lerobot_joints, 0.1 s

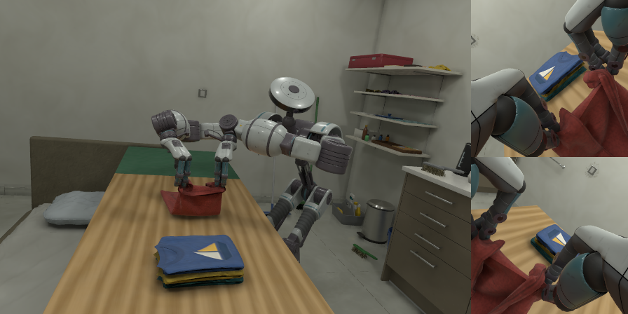R joints 123 23 -73 66 107 -66 -37, 913 38 160, 4 14 -99, 23 96 14, 0, tips 20 50 153, 29 67 156, 5 55 152. L joints 131 33 -86 109 54 -115 109, 772 104 160, 10 10 -99, -71 -69 -14, 0, tips 21 -45 154, 31 -62 155, 6 -61 154. Torso joints 276. Base. Camera 1663 956 551, -73 -64 -22, -68 73 11
{"right_j1.pos": 123.0, "right_j2.pos": 23.2, "right_j3.pos": -72.7, "right_j4.pos": 66.4, "right_j5.pos": 106.7, "right_j6.pos": -66.0, "right_j7.pos": -37.4, "right_grip.pos": 0, "right_thumb_x.pos": 20.0, "right_thumb_y.pos": 50.3, "right_thumb_z.pos": 153.1, "right_index_x.pos": 28.7, "right_index_y.pos": 67.2, "right_index_z.pos": 155.6, "right_middle_x.pos": 4.8, "right_middle_y.pos": 55.2, "right_middle_z.pos": 151.9, "left_j1.pos": 131.0, "left_j2.pos": 32.6, "left_j3.pos": -85.6, "left_j4.pos": 109.3, "left_j5.pos": 53.9, "left_j6.pos": -115.4, "left_j7.pos": 109.2, "left_grip.pos": 0, "left_thumb_x.pos": 21.1, "left_thumb_y.pos": -44.8, "left_thumb_z.pos": 153.8, "left_index_x.pos": 30.6, "left_index_y.pos": -62.1, "left_index_z.pos": 154.8, "left_middle_x.pos": 5.8, "left_middle_y.pos": -61.3, "left_middle_z.pos": 154.0, "t1.pos": 275.6, "forward.pos": 0.0, "left.pos": 0.0, "turn_left.pos": 0.0}

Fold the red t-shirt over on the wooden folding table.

{"right_j1.pos": 123.1, "right_j2.pos": 23.7, "right_j3.pos": -72.6, "right_j4.pos": 66.9, "right_j5.pos": 106.7, "right_j6.pos": -66.2, "right_j7.pos": -37.2, "right_grip.pos": 0, "right_thumb_x.pos": 26.2, "right_thumb_y.pos": 84.7, "right_thumb_z.pos": 137.0, "right_index_x.pos": 28.8, "right_index_y.pos": 40.6, "right_index_z.pos": 143.5, "right_middle_x.pos": 6.7, "right_middle_y.pos": 49.2, "right_middle_z.pos": 148.2, "left_j1.pos": 131.4, "left_j2.pos": 32.2, "left_j3.pos": -85.9, "left_j4.pos": 109.4, "left_j5.pos": 54.4, "left_j6.pos": -115.5, "left_j7.pos": 109.7, "left_grip.pos": 0, "left_thumb_x.pos": 26.0, "left_thumb_y.pos": -82.7, "left_thumb_z.pos": 137.6, "left_index_x.pos": 27.9, "left_index_y.pos": -37.6, "left_index_z.pos": 143.2, "left_middle_x.pos": 6.8, "left_middle_y.pos": -50.7, "left_middle_z.pos": 148.3, "t1.pos": 276.0, "forward.pos": 0.1, "left.pos": 0.1, "turn_left.pos": 0.0}
